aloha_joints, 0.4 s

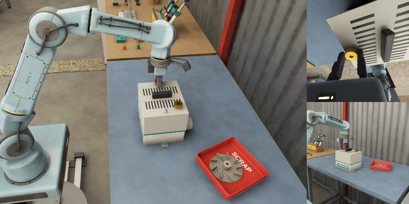R joints -31 28 -31 80 -13 90 156, 580 101 164, 0 0 -100, -5 -100 0, 31. Torso joints 393. Base. Camera 437 -581 715, 13 72 -68, 99 -15 3
[-0.537, 0.481, -0.536, 1.403, -0.221, 1.579, 2.717, 0.43, 0.393, 0.000, 0.000, 0.000]

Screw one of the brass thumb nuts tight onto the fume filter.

[-0.518, 0.481, -0.511, 1.396, -0.230, 1.580, 2.638, 0.54, 0.393, 0.000, 0.000, 0.000]
